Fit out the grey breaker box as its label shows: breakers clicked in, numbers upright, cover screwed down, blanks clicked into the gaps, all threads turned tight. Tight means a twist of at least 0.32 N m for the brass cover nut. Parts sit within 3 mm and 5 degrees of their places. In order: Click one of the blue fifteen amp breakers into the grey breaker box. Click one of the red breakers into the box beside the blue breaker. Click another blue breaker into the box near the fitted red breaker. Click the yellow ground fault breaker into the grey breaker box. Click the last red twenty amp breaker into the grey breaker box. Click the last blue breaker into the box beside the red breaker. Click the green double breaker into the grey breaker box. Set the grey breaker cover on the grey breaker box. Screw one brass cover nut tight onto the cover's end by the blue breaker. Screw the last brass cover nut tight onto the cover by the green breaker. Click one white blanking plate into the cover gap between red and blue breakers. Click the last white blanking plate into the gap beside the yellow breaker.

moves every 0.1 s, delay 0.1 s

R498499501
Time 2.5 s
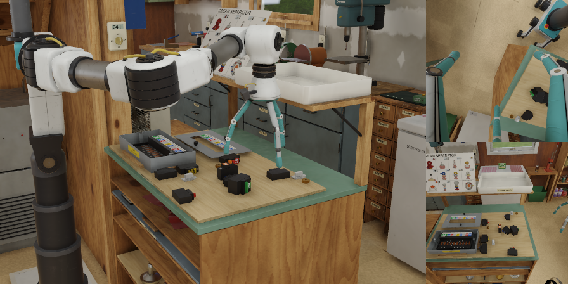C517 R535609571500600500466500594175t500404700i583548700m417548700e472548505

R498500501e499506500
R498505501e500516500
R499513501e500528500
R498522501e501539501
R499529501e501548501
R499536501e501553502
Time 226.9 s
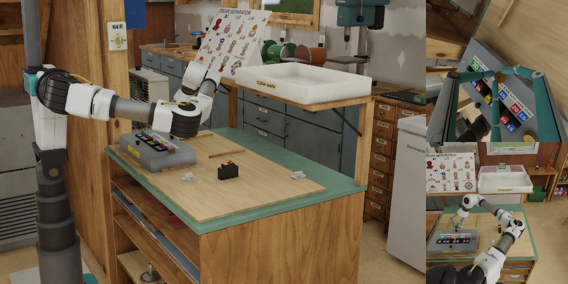C517 R455642759463582543548556433020t500488696i518506698m483505698e478605645

R432499551508481504500
R436499548508482504500
R442500543507485503500
R453503535506488503500
R465505525504491502500
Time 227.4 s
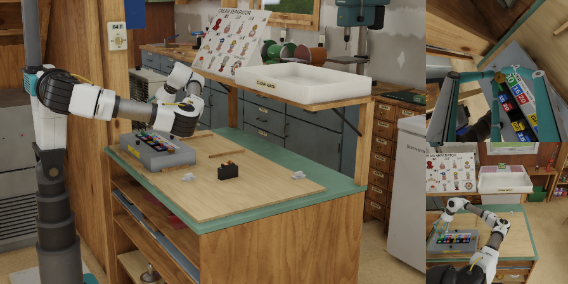C517 R429642777449576540559564451020t500488696i518506698m483505698e474610665

R478505515
hold
R495501503501499500500
hold
hold
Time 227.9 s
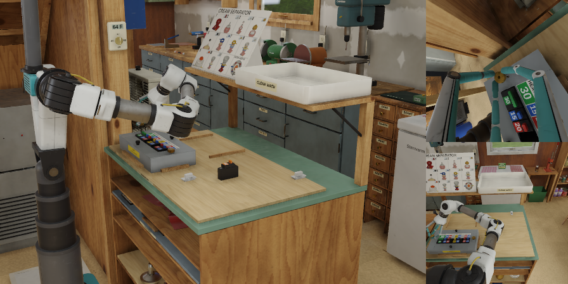C517 R422643782445575538561567457020t500488696i518506698m483505698e472612669

hold
hold
hold
hold
R499500500
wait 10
R500505501
R501510501
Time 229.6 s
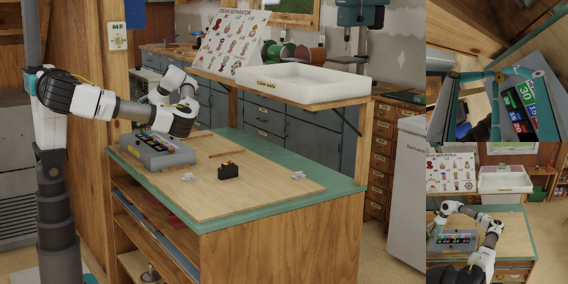C517 R422643782445574539561567457020t500488696i518506698m483505698e472612668

R501513501
R500513500
R499510500
R498508500
R499507501
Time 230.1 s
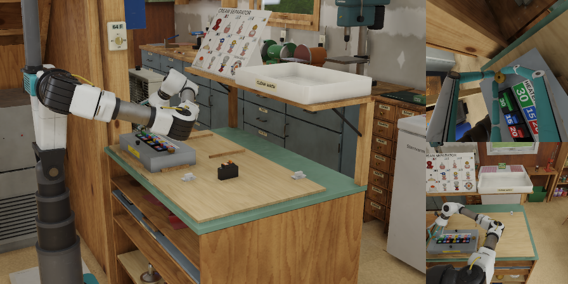C517 R423648782445574539561567457020t500488696i518506698m483505698e471614668

R499506501
R499506500
R499505500
R499503500
Ri489498497
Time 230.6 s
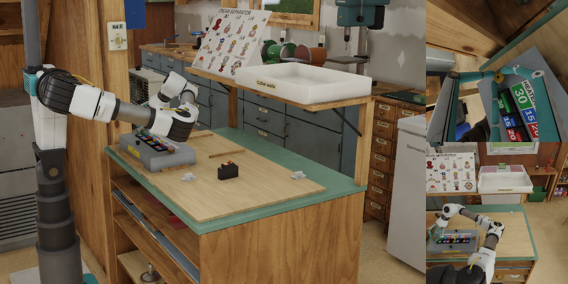C517 R423650782445574539561567457020t500488696i517505698m482504698e471616668

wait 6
Rt500496501i493501499m509501498
R499498501t500490503i501506501m500506500
Rt500486503i507509502m494509501
Rt500489502i508509502m494510501
Rm495508501
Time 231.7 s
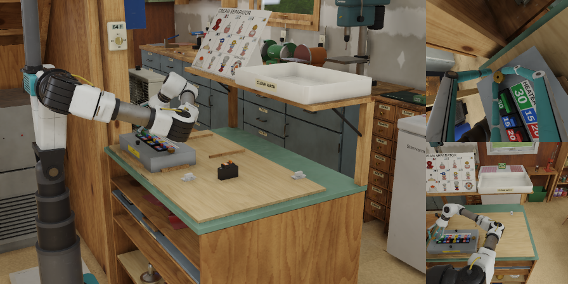C517 R423651782445574539561567457032t500478699i519510699m479509699e471616668

R498499500i502501500m498503500
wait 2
Rm500500501
R498498500t500501500i498499500m501499501
R498489500501497497500t500504499i495497499m504498499
R498480501504492493500t500509498i489494497m510495497
R497478502508481485500t500500501i500501500m500501500
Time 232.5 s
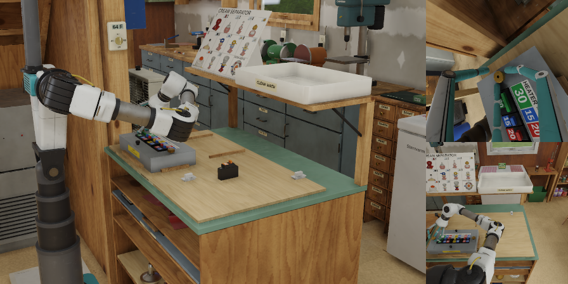C517 R423649782446575538562566458037t500475699i521512699m479512699e471616668

R497484502512470476500t500497501m497502501
R496491503515456468500
R496495503516446463500i502501501
R495497503515438461500
R495498503513434461500
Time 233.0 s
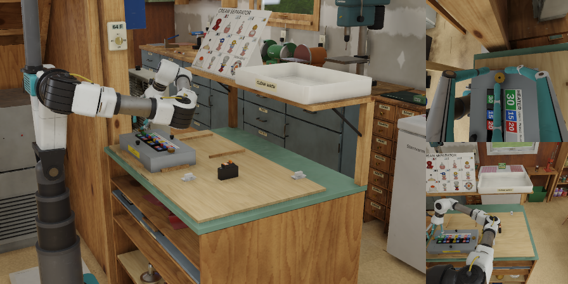C517 R423645782457586529590543506039t500474699i523514700m478513699e471606675

R495498503510431463500
R495498503507428466500
R495498503503427469500
R495498503499428472500
R495499503496434477500
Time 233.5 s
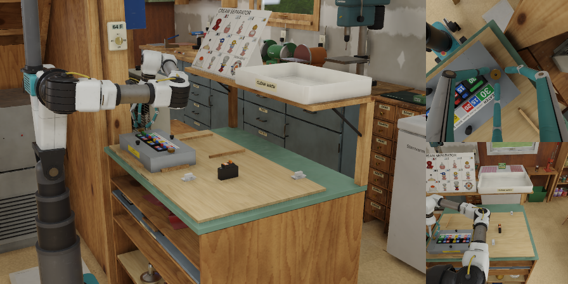C517 R423646782484598510547498588040t500474699i523514700m478513699e466590692

R496501503495443481500i499499499
R497509502495458487500m500499500
R498516501496472492500t500502500i498498500m501499500
R498517500497485496500t500503499i496498499m503498499
R498512500t500507498i491495498m509495498
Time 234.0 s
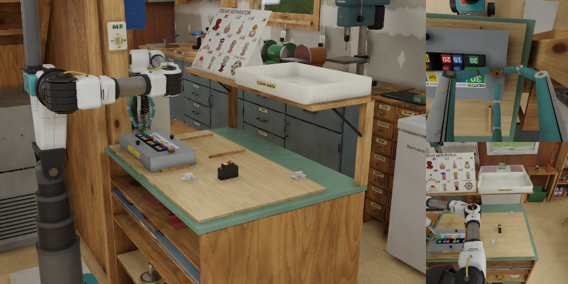C517 R423649782499600500493500600035t500476699i520512699m479512699e461584701

R498506500t500504501i497499501m503498501
Rt500507501i503501501m501499501
R499501500t500502501m497502501
Ri498499500m501499500
R499500501t500504498i491495498m507496498
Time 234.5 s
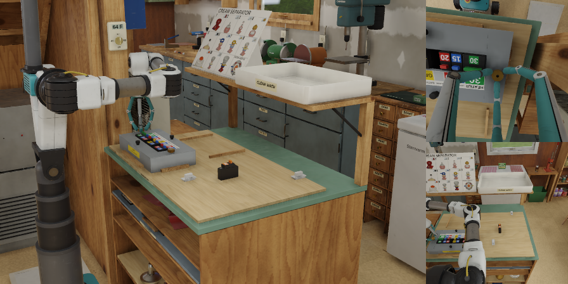C517 R423651781500600500491500600029t500482700i520511699m482511699e460585701

Rt500509497i486492496m512493496
Rt500511496i486492495m512493495
Rt500507498i491495497m507496498
R499499500500504500500i491494497
R498499500500525500500
R498499500500549500500
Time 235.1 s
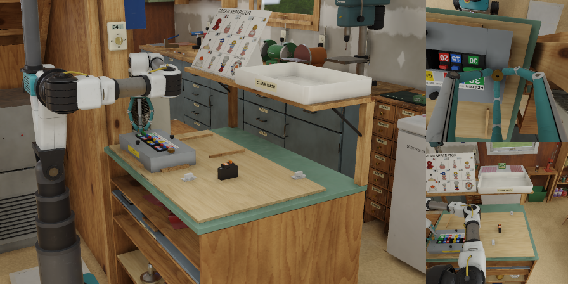C517 R423651782499600500496500600024t500482699i517510699m485509699e460585701

R498499501500569499500
R498499501500579499500
R498499501500583499500
R498499501500585500500
R499499501500585500500t500508498i489496497m507494498
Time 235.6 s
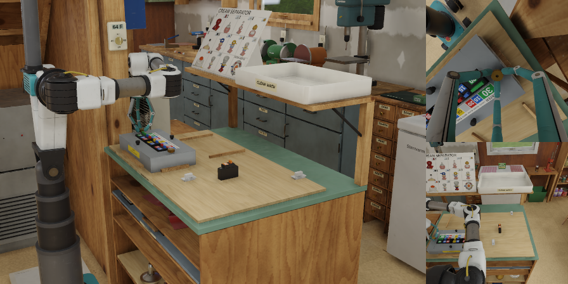C517 R423651782500600500574500568023t500482699i517508699m485509699e460585701

R499499501500585500500t500509497i488495496m509493496
R499499501500585500500t500510497i487494496m511492496
R499499500500585500500e500507500
R499499500500585500500i488494496
R499499500500585500500
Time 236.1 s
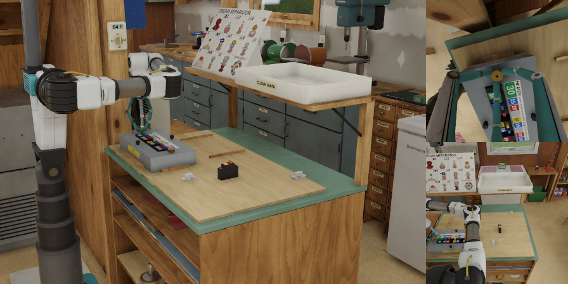C517 R423651782499600500589501454023t500482699i516509699m485508699e460587701

R499499501500585499500t500507498i492497498m506495498
R499499501500586499500
R499499501500586499500t500508498i491495497m508494497
R499499500500585500500t500509497i490494496m510493496
R499499500500585500500t500508498i492494497m509494497
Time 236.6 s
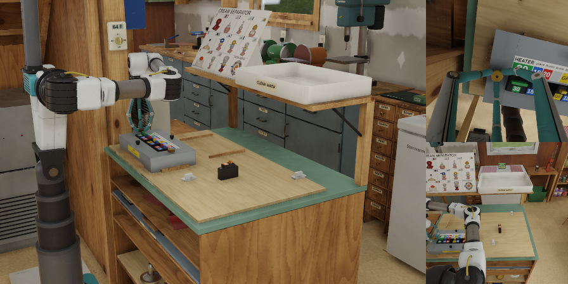C517 R423651782500600500508500400023t500482699i516509699m484508699e460588701

R499499500500585500500i490494496m511493496e499509500
R499499500500585500500t500506498i493495497m508495497
R499499500500585500500
R499499500500585500500m507494497
R499499500499585500500i492496497
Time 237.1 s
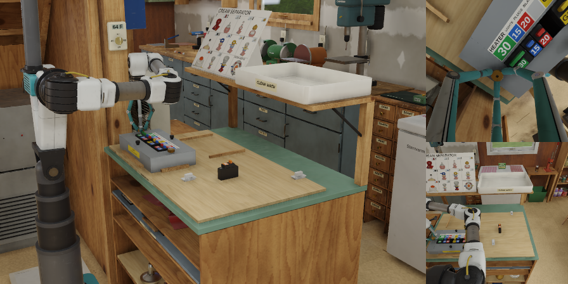C517 R423651782500600500414500449023t500482699i517509699m485509699e460591701

R499499500499585500500
R499499500499586500500
R499499500500586500500
R499499500500581500500t500505499i494497498m505495498
R499499500500560500500t500502500i498499500m502498500
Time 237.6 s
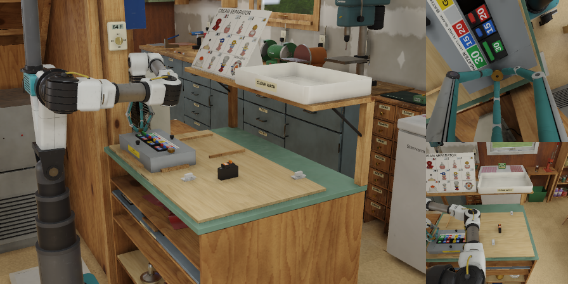C517 R423651782500600500416500555023t500482699i517509699m485508699e459593702

R499499500500536500500t500499500i500501500m499500500
Rt500499500i501501500m499501500
R498499500500506500500t500498500i501501500m498501500
Rt500498500i502501500m498501500
Rt500498500m497501500
